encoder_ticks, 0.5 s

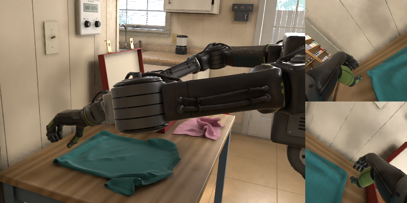R joints 84 30 -104 83 25 -51 87, 670 -127 92, 34 0 -94, 94 0 34, 26, tips 15 26 124, 21 67 126, 4 68 125, -12 68 121, -28 70 109. L joints 82 34 -101 86 20 -52 87, 667 150 97, 39 1 -92, -92 0 -39, 26, tips 15 -26 124, 21 -68 125, 4 -68 125, -13 -68 121, -27 -70 109. Torso joints 447. Base. Camera 123 806 461, 36 -89 -27, -92 -38 4
3005,2384,861,2992,2333,1469,3037,26,15,26,124,21,67,126,4,68,125,-12,68,121,-28,70,109,2980,2432,893,3032,2272,1462,3038,26,15,-26,124,21,-68,125,4,-68,125,-13,-68,121,-27,-70,109,447,0,0,2048

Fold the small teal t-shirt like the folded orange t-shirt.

3085,2435,850,3044,2523,1450,2919,28,15,26,124,21,68,125,4,68,125,-12,69,121,-28,70,109,3065,2465,880,3044,2528,1444,2877,27,15,-26,124,21,-67,125,4,-68,125,-13,-69,121,-27,-71,109,450,0,0,2048
